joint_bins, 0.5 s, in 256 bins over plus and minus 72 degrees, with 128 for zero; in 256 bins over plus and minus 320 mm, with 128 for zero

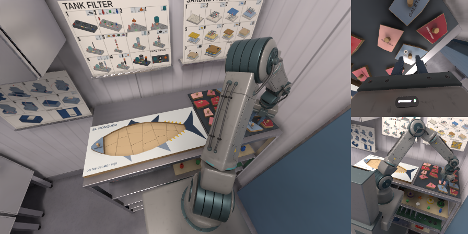R joints 30 35 -37 102 26 52 -32, 331 -428 65, 0 0 -100, -72 -69 0, 33. Torso joints 532. Base. Head -17 49. Camera -2 127 641, 63 -19 -75, -29 -96 0

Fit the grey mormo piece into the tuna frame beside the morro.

130 132 131 130 131 122 125 75 128 128 128 128 128 128
